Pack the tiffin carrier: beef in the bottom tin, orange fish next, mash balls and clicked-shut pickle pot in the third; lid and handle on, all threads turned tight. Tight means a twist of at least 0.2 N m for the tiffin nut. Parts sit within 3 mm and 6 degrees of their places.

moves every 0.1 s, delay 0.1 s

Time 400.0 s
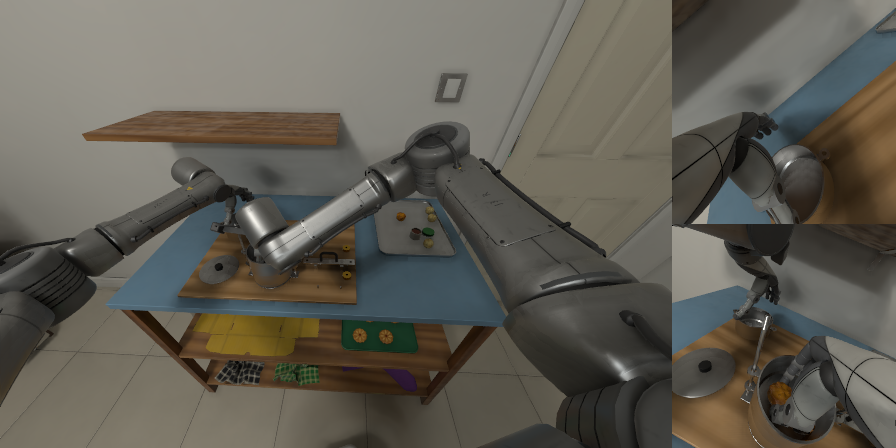C538 R448612360475597498503503600017t514525634i517570636m507547572r489545564e545537345 L415614409501600500484500401104t507531620i525367621m507366621r489366617e386569300 E486538

R502499500t499508499
R503500500t499508499
Rt499508498
Rt499508498
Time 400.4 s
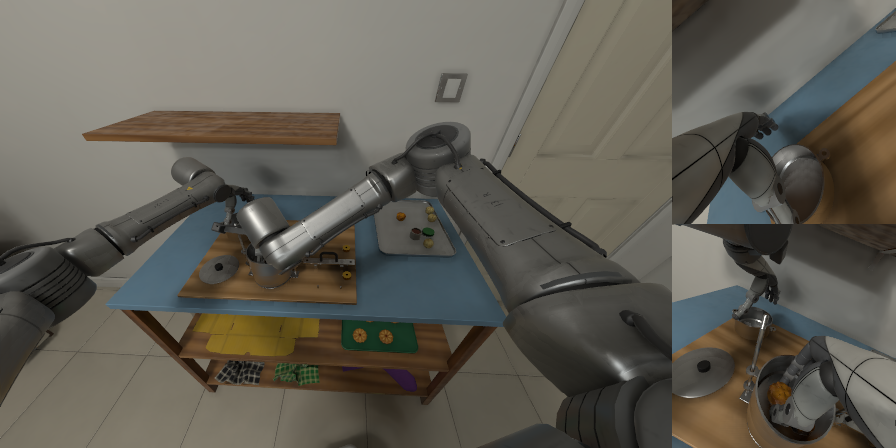C538 R449612360475597498503503600017t514525634i517570636m507547572r489545564e546537345 L415614409501600500484500401104t507531620i525367621m507366621r489366617e386569300 E486538

Rt499508498
Rt498507499
Rt498507499e501507501
Rt498508499e504525502
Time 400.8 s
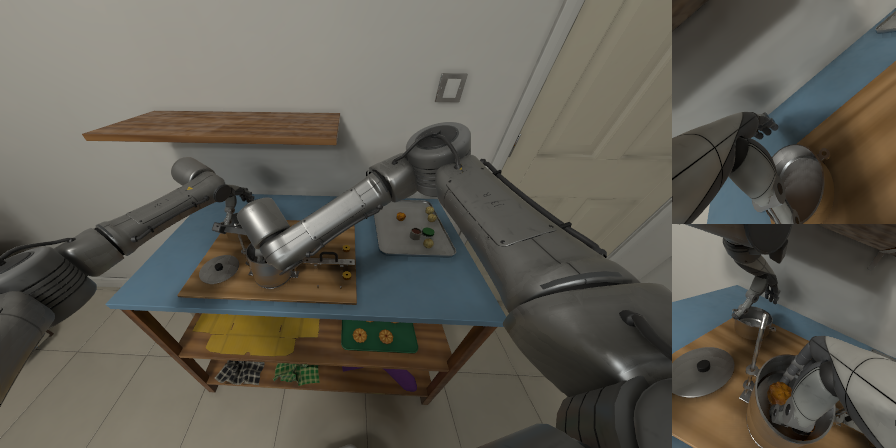C538 R449612360475597498503503600017t514525634i517570636m507547572r489545564e546537345 L415614409501600500484500401104t507531620i525367621m507366621r489366617e386569300 E486538

R500499499t498508499e508544503 Le504502502
Rt498508498e508554501
R501499500501500500500t498508498e506556498
Rt498508498e502559494
